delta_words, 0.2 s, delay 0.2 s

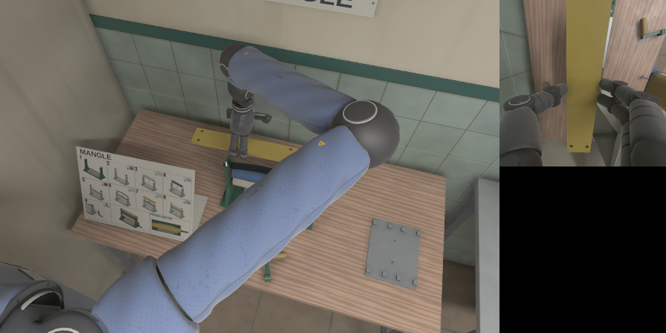R -43 1046 746, -1 100 0, -26 0 -97, 52, tips 0 -38 176, 15 37 177, -15 37 178. Base. Camera 2125, -2 85 53, 100 2 0

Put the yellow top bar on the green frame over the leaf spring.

R right 78 down 1 near 50 cw 1 close 15t500531489i500475493m500475493 B500500500
